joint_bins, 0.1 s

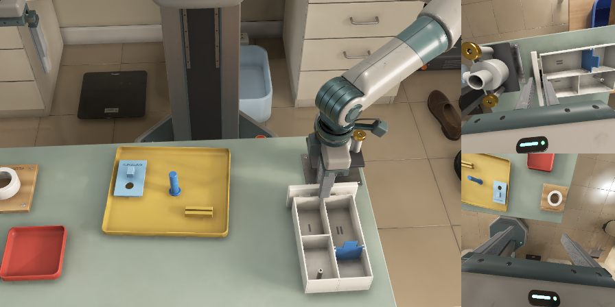R joints -14 125 19 128 -61 72 -137, 421 -384 271, 0 0 -100, 0 -100 0, 128. L joints 96 44 -107 103 -89 77 149, 605 257 68, 0 0 -100, 100 2 0, 23. Torso joints 697. Camera 1346 25 1082, -64 3 -77, 4 100 0

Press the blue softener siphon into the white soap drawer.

128 128 128 128 128 128 128 255 131 126 130 130 131 131 127 45 128
